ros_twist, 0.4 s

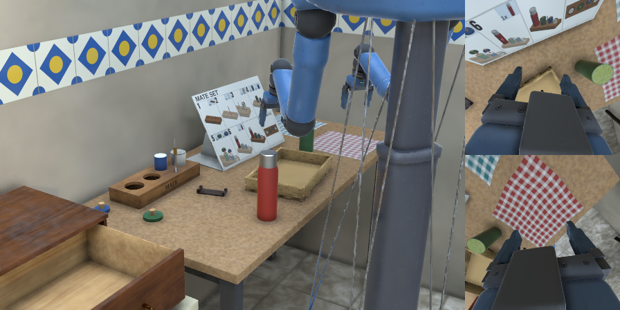R 603 -260 180, 17 -1 -99, -5 -100 0, 94. L 553 126 162, 26 1 -97, 2 -100 0, 80. Base. Camera -1453 1012 866, 88 -32 -36, -34 -94 0

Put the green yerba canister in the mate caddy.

right_twist: {linear: {x: 0.000, y: 0.000, z: 0.000}, angular: {x: 0.00, y: 0.00, z: 0.00}}
right_gripper: {position: 0.094}
left_twist: {linear: {x: 0.027, y: -0.236, z: -0.026}, angular: {x: 0.01, y: 0.01, z: -0.68}}
left_gripper: {position: 0.080}
cmd_vel: {linear: {x: 0.000, y: 0.000}, angular: {z: 0.000}}
